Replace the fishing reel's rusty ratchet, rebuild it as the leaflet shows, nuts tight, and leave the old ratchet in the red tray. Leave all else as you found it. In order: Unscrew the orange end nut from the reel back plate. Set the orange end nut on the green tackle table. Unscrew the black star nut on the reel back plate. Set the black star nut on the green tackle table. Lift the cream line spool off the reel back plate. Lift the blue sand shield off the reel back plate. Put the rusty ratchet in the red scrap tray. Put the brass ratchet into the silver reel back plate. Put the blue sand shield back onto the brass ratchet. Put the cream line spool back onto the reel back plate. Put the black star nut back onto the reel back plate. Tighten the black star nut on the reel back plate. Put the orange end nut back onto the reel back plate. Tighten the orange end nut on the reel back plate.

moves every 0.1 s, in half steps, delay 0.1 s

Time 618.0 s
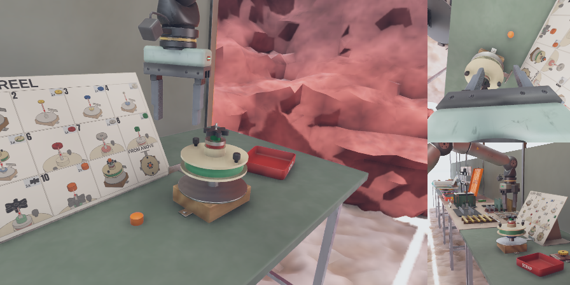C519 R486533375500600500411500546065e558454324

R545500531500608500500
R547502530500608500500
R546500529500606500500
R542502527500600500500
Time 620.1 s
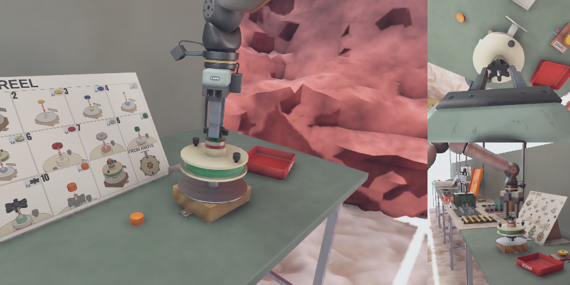C519 R502542385500600500498500600049e559452323

R500500500500392500500
R500500500500390500500
R500500500500392500500
R500500500500392500500e521500524
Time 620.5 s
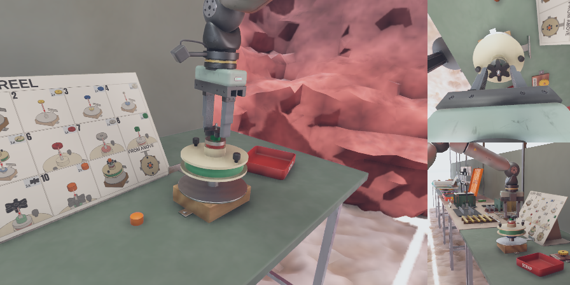C519 R502542385500600500425500566049e563452327

R500500500500392500500
R500500500500392500500
R500500500500392500500
R500500500500390500500
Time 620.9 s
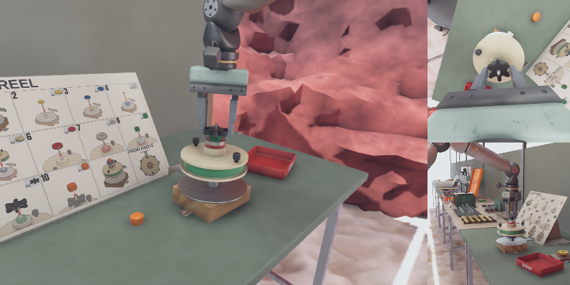C519 R502542385500600500401500489049e567452331

R500500500500390500500
R500500500500392500500
R500500500500392500500
R500500500500392500500
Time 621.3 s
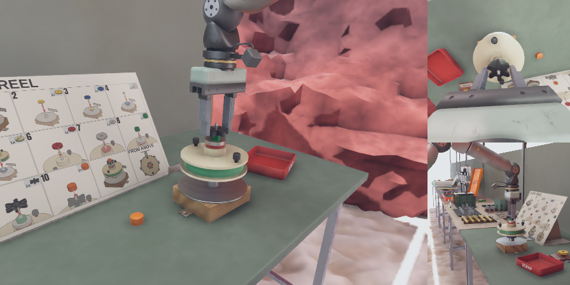C519 R502542385500600500442500419049e570453335

R500500500500392500500
R500500500500392500500
R500500500500390500500e523508525
R500500500500390500500
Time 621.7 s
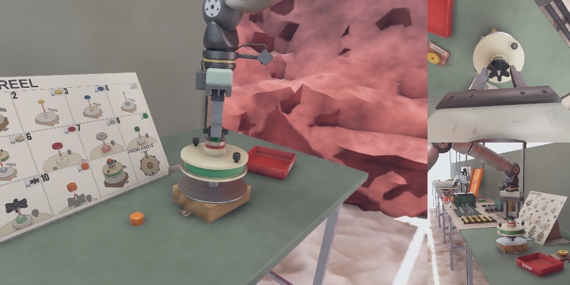C519 R502542385500600500521500402049e574454340

R500500500500392500500
R500500500500392500500
R500500500499392502500
R500500500499392502500
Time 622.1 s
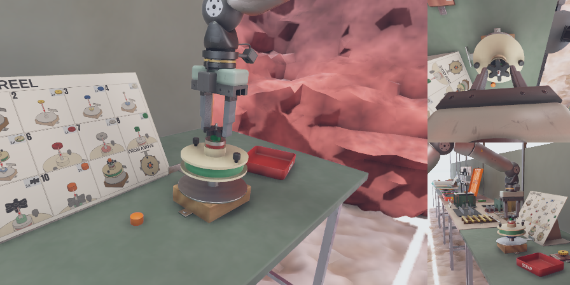C519 R502542385500600500587500450049e578456345

R500500500500392500500
R500500500500392500500
R500500500500390500500
R500500500500390500500
